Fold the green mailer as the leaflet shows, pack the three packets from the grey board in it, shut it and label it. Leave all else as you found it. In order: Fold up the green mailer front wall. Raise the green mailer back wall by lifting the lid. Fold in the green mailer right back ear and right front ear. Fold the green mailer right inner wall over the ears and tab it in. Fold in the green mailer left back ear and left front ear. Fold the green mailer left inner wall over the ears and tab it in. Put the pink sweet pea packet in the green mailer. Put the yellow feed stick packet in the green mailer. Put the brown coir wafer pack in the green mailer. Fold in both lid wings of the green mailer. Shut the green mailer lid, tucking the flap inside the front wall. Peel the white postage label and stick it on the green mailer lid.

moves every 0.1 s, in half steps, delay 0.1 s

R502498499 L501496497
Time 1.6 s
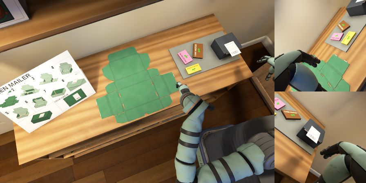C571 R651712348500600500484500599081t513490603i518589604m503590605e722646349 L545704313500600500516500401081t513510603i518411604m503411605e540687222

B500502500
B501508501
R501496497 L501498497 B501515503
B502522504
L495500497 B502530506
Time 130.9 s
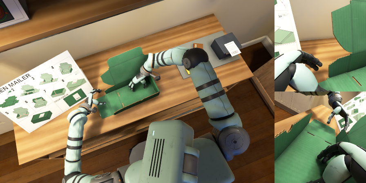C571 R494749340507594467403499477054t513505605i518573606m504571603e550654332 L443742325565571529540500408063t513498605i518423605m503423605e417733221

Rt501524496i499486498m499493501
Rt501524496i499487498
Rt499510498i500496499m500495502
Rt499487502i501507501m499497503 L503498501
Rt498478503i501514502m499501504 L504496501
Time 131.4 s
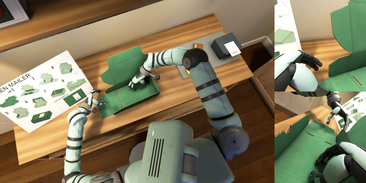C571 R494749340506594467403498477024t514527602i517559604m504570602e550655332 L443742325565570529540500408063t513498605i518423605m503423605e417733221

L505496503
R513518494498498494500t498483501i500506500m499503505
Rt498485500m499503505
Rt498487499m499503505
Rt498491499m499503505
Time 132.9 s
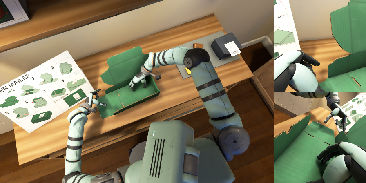C571 R494748340505594467403497477053t513506604i518572605m504571605e551654332 L443742325565571529540500408059t513511603i513415605m505463562e417733221

hold
Rm498507503
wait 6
Rm498507503
hold
hold
Rm498508504
R506522492
hold
hold
L500498500
hold
hold
Rm498509503
hold
hold
hold
hold
Rm498510503
hold
hold
hold
hold
hold
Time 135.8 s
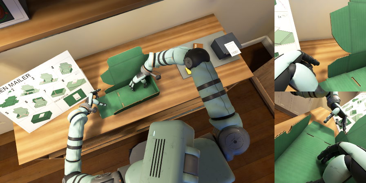C571 R495748340505594467403497477053t513506604i518572605m503572605e551654332 L443741325565571529540500408060t513511603i513413604m505463562e417733221

Rm498510503
hold
hold
Rm498511503
hold
hold
hold
hold
hold
hold
hold
hold
hold
hold
Rm497511503
hold
Rm497512503
hold
hold
Rm498512503
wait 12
Rm498513502
hold
hold
Rm498512503
hold
hold
hold
hold
hold
hold
hold
hold
hold
hold
Rm497511504
hold
L501500502
R506524492 L510504511
R506526492 L519508521
R506528492 L530512526
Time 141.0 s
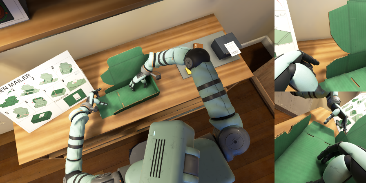C571 R495748340505594467403497477053t513506604i518572605m503572605e551654332 L445742328565571529540500408060t513511603i513413604m505463562e418734224

L535514524498498501500
L535510499
L535504465
Rm497512503 L543500452
L555500455e533522466
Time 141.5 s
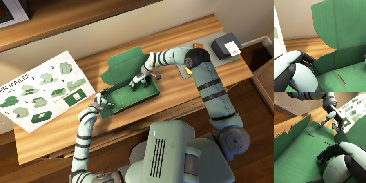C571 R495748340504594467403496477053t513506604i518572605m504572605e551655332 L456745324564571529541500409060t513511603i513412604m505464562e424738221

L565502475
L571504498
L559504512i500499500
L539502517i501499500
L521500512
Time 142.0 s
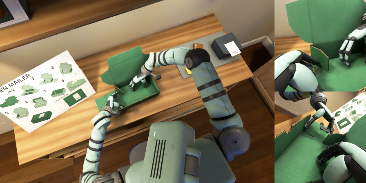C571 R495749340504594467403496477053t513506604i518572605m504572605e551655332 L472746323564571529541500409059t512509604i512411604m505464562e434744223

Lt501502499
L486498496
L465498488t501502499
L433498475t500503499
L410496464t499501500
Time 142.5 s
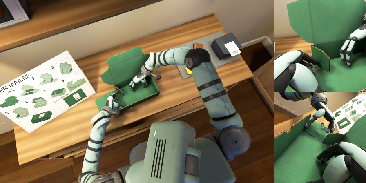C571 R495749340504594467403496477053t513506604i518572605m504573605e551655332 L462745319564571529541500409061t513511603i513411604m505464562e429742219

R503526491 L418494455
Rm496511503 L440494450
L476494445e492484437
L511496444
L536498467
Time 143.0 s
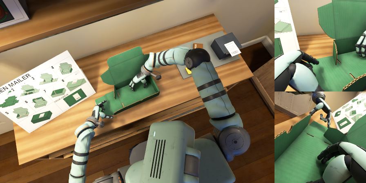C571 R495748340504594467403496477053t513506604i518572605m503572605e551655332 L454744305564571529541500409061t512511603i513411604m505464562e423735202

L548498499
L535498531
L513498553
L495500563
L487500563
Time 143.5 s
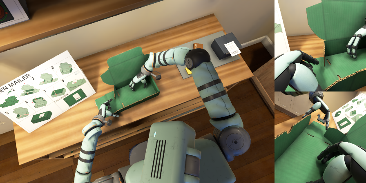C571 R495748340504594467403496477053t513506604i518572605m503572605e551655332 L460744314564571529541500409061t512511603i513411604m505464562e425739212

L507498553
Rm497512502 L534498539
L553498533t501498501e541524541
Rm498512503 L562498530
L557500528t504498501i500501500
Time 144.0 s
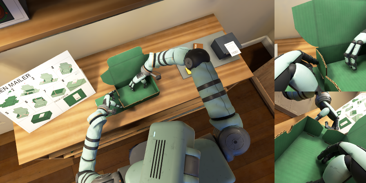C571 R494749340505594467403497477053t513506604i518572605m503572604e551655332 L469744325564571528541500409062t508512602i512410603m505464562e431743226

L547500522t506498501
L527498512t505499500
Rm497513504 Li501498500
Rm497512504 Lt502501500
Lt501502500
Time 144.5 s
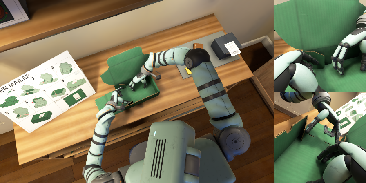C571 R495749340505594467403497477053t513507604i518572605m504573604e551655332 L475744328564571529541500409058t514508604i513412604m505464562e436744230

Lt501503499i501498499
Rm497511504
Lt499503498
Lt500503498i500498499
Lt499502498
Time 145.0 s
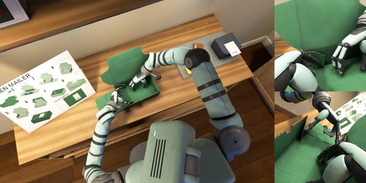C571 R495749340505594467403497477053t513507604i518572605m504572605e551655332 L475744328564571529541500409060t515510603i514411604m505464562e436744230

Rm497511504 L498500501t498501499
L484502495t496500499i499499499
L466506486t499500500i499501500
Rm497510504 L453510478t500499500i499503501
L444510476t501497503i500505503
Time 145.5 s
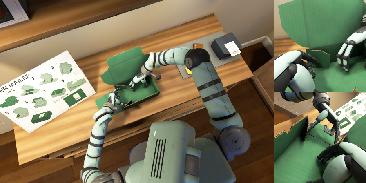C571 R495749340504594467403496477053t513507604i518572605m504572605e551655332 L469745325564571529541500409059t512510602i513412603m505464562e431743225

L445508478499504504500t501491501i500512497
L451504480501512510500t500486494i500516488
L464494486500524521500t500486489i500513486
L476484491498534532500t500489488i500507490
Rm497511504 L479482494498542539500t500496493
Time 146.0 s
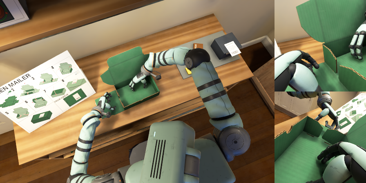C571 R495749340504594467403497477053t513507604i518572605m504572605e551655332 L457745319556581518524505403033t513493595i513431592m505464562e417733221

L481480494500544540500t500496495
L480480492500544540500t500493499i501507498m500500499e457450531
L480482492500546540500t500500499i500500499m501500500e465456528
L481490494508546537500t500500499i500499500m500500501
L479500492516544535500t500502499m500500501
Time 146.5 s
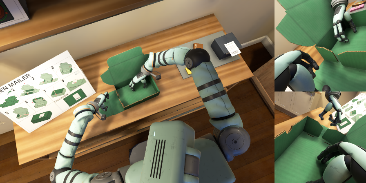C571 R494748340504594467403496477052t513507604i518572605m504572605e551655332 L451742317525597503478508403027t513489591i513434591m506464562e406720228

Rm496512503 L479508492521544533500
L479512492524546530500
L479514492524546530500
L479512492524546530500e499502477
Rm497512503 L478514490524546530500e501504477
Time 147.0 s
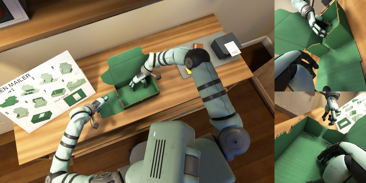C571 R495748340504594467403497477053t513507604i518572605m503572605e551655332 L444745314500598520436515425028t513489590i513433591m505464563e404719223

L478514490524546528500
L481512494520536523500
L486508496514526518500
Rm497513503 L493504498508514510500
hold
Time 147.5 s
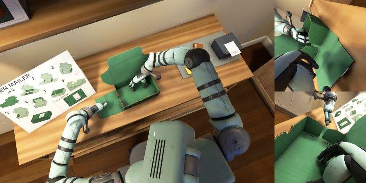C571 R495749340504594467403497477053t513507604i518572605m503572605e551655332 L439747313489592537414510450028t513489590i513433591m505464563e404719218

L501500502500502500500
hold
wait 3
L498498501
L496500501
hold
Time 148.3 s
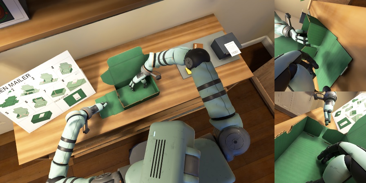C571 R495749340504594467403497477053t513507604i518572605m503572605e551655332 L439747313490592537414511450028t513489590i513433591m505464563e404718218

hold
L501510502
L503520503
L505524503
Rm497514503 L505522503
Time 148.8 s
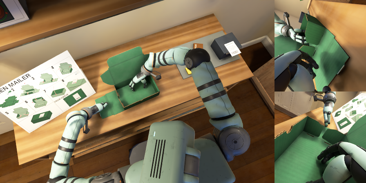C571 R495749340504594467403497477053t513507604i518572605m503572605e551655332 L439751313490592537414510450028t513489590i513433591m505464563e405721218

L506512504
L510504505
L513504506
L511504507
L506504506
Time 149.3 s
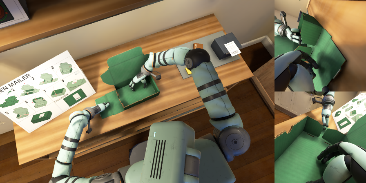C571 R495748340504594467403497477053t513507604i518572605m503572605e551655332 L442753314489592537414510450028t512489590i513433591m505464563e406722219

Lt502500500
L503496503504500492500
L503488503506500485500
L503478503509500482500t502499500
Rm497514503 L505472503512500479500
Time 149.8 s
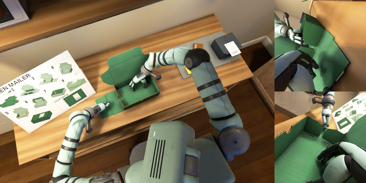C571 R495749340504594467403497477053t513507604i518572605m504572605e551655332 L442751315495591540415517451030t513491591i513433591m505464563e407722218

L507472502513500477500t501497499e515516481
L508472504513500475500
L513470506512500477500t502495498
Rm497515502 L520470510510500484500t501495498
L530472514
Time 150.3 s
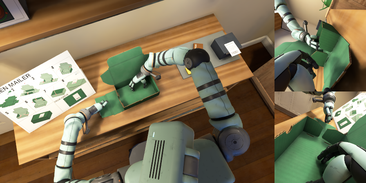C571 R494748340505594467403497477052t513507604i518572605m503571605e551655332 L444742315513585551420540454031t512491591i513433591m505464563e409725214

Rm497516502 L537478517t502494498
L543488522496500506500
Rm498516503 L543502522490500516500t503497499i500503500
L536514520482500529500t503498501i500505500
Rm499514503 L528526516476502542500e490478573
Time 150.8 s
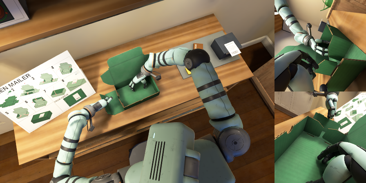C571 R495749340505594467403497477053t513507604i518572605m503573604e551655332 L453737319501590544416525452020t510482588i513435591m505464563e406720225

L518532511473502547500i501505500e496478579
Rm499512504 L511524509475504546500t502505501i501505500e499472580
L507512502479504540500i500505500e501472567
Rm497512504 L506508498486502528500i500505500
L502504499492500513500i501505500
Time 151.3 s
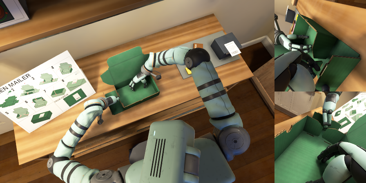C571 R495749340505594467403497477053t513507604i518572605m505573605e551655332 L455744320468591526413483453022t513487590i514442591m505464563e405714244

Lt500501500i501505500
Rm496512503 L500498500500500500500i501505500
Li500505500
Li500505500
Rm496511504 Li500505500
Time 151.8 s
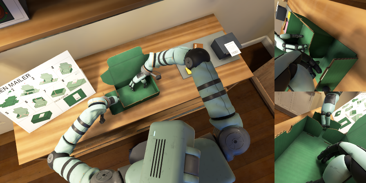C571 R495749340505594467403497477053t513507604i518572605m504573605e551655332 L455744319465591524414479454020t513489590i515449592m505464563e405714245

Li501505500
Li501505500
Li501505500
Lt500498500i500502499
Lt501493499i501504496m500500498
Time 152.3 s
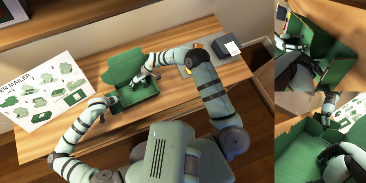C571 R495749340504594467403497477053t513507604i518572605m503572605e551655332 L455744319465591524414479454016t513489590i516456592m505464563e405714245

Lt501488498i502507494m500500497
Lt501488497i502508494
Rm497512503 Lt501491498i502508497m500500497
Lt502489497i502508498m500500497
Lt502490497i501507498
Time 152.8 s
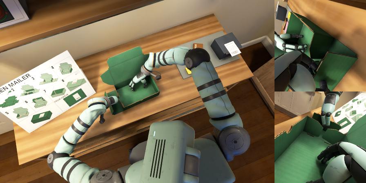C571 R495749340504594467403497477053t513507604i518572605m503572605e551655332 L455744319465591524414479454000t513477589i518464586m505464559e405714245

Lt502489495i502508496m500500497
Lt502489494i502508494
Rm497512503 Li502509492m500500498
Lm500500498
hold
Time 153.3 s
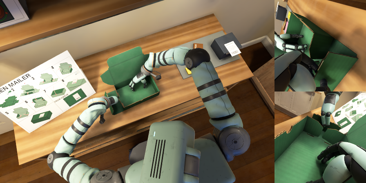C571 R495749340504594467403497477053t513507604i518572605m503572605e551655332 L455744319465591524414479454000t514475591i517463589m505463555e405714245

hold
Rm497512503 Lm500499498
hold
hold
L507500508497500503500
L513498515497500505500
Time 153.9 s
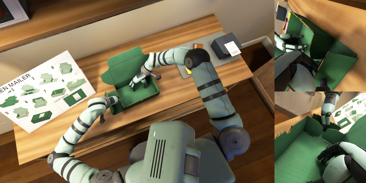C571 R495749340505594467403497477053t513507604i518572605m503572605e551655332 L456744320464590523414477454000t514475591i517463589m505462552e406713246

L511488513502500499500
L505476509504498492500t500491494
L506464511504500492500
L513458513503500495500i503511490
L526456517
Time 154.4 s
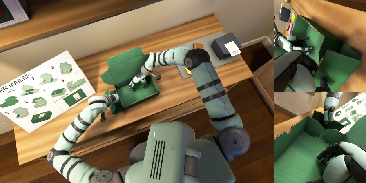C571 R495748340505594467403497477053t513507604i518572605m503572605e551655332 L458737321467591525414482453000t515475591i517462590m505462552e405710249

L537458522500500500500
L544468526497500505500
L547480527496500508500
L542492524496500508500
Rm498512503 L530498520497500505500
